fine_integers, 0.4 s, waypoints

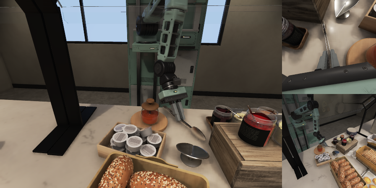R 728 53 22, 56 32 -77, 49 -87 0, 12. Camera 1253 -62 368, -90 -8 -42, -9 100 0
72831,5273,2246,-27078,-7131,-9844,1248

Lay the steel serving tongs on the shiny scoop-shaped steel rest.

73486,5219,4394,-27372,-6360,-10467,0
